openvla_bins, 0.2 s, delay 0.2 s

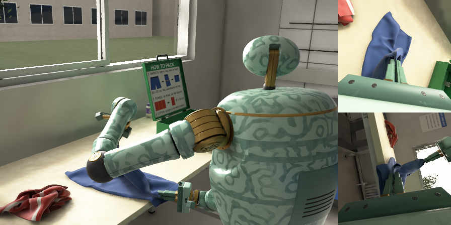R -35 326 1305, -98 -7 18, 2 -97 -26, 3. L -217 126 1337, -26 67 69, 34 -61 72, 4. Base. Camera 684, 3 -96 -27

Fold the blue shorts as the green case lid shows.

128 128 128 128 128 128 0 115 141 124 132 128 128 0 128 128 128
